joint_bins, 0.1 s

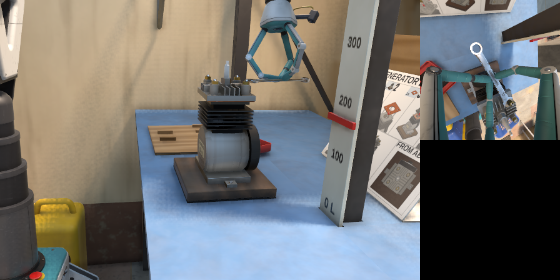R joints 108 18 -109 49 -88 95 -22, 717 -188 983, 3 -31 -95, -64 -73 22, 6, tips 0 -4 166, 15 9 169, -6 3 167. Torso joints 313. Camera 443 -1052 1121, 13 95 -29, 99 -12 5

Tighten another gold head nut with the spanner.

128 128 128 129 128 128 129 0 128 128 128 128 128 128 128 128 128 128
